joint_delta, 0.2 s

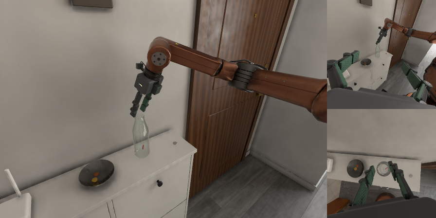R joints 44 75 -20 85 -115 89 36, 625 -519 253, 39 -18 -91, -42 -91 0, 50. L joints 52 44 -10 100 118 -76 135, 590 71 438, -2 -96 -26, -98 7 -17, 138. Torso joints 516. Camera 413 71 574, 15 -88 -46, -98 -17 0

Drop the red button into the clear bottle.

hold
